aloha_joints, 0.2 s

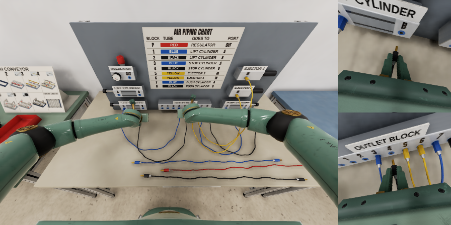R joints 75 24 -97 87 47 -74 -75, 608 -99 873, 67 0 -74, 0 -100 0, 12. L joints 66 34 -89 89 41 -69 -84, 603 173 845, 67 2 -74, 1 -100 -2, 13. Torso joints 349. Base. Head 0 47. Camera 142 0 1385, 68 0 -73, 0 -100 0
[1.156, 0.585, -1.556, 1.555, 0.707, -1.205, -1.465, 0.11, 1.311, 0.415, -1.697, 1.517, 0.823, -1.290, -1.310, 0.11, 0.349, 0.000, 0.000, 0.000, 0.001, 0.822]

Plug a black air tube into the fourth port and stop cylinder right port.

[1.209, 0.591, -1.554, 1.578, 0.785, -1.244, -1.481, 0.00, 1.308, 0.412, -1.699, 1.509, 0.820, -1.284, -1.312, 0.00, 0.351, 0.000, 0.000, 0.000, 0.001, 0.821]
